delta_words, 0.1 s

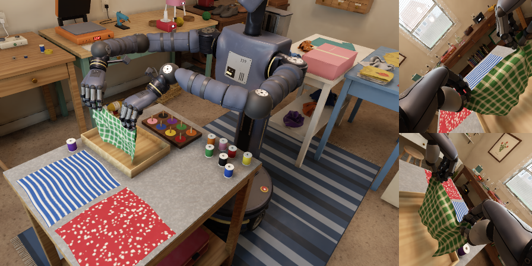R -334 571 908, -2 95 -30, 5 -30 -95, 0, tips 16 45 122, 21 58 125, 4 54 124, -13 52 122, -27 54 109. L -199 568 800, -20 95 -23, 76 30 57, 0, tips 16 -46 121, 21 -58 125, 4 -56 124, -13 -53 122, -28 -55 109. Base. Camera 1525, 4 59 81, 100 -7 0

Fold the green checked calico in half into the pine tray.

R left 6 up 21 near 13 cw 2t501514494i499488496m500497499r500500500l500500500 L left 6 up 22 near 13 tipaway 0t501487494i499511496m500503499r500500500l500499500 B500500500
